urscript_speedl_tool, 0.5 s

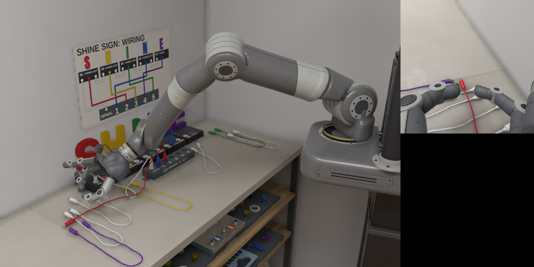R -372 704 1172, -75 57 -34, -51 -17 84, 23, tips 0 -24 158, 30 123 159, 0 22 160, -30 122 159. Base. Camera 804, 0 40 92, 100 1 0

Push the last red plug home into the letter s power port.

speedl(in_tool([-0.029, -0.013, 0.038, 0.01, 0.00, -0.03]), a=5)
rq_move(217)
set_thumb([0.000, 0.000, 0.000])
set_index([0.000, 0.000, 0.000])
set_middle([0.000, 0.000, 0.000])
set_ring([0.000, 0.000, 0.000])
set_base([0.000, 0.000, 0.000])
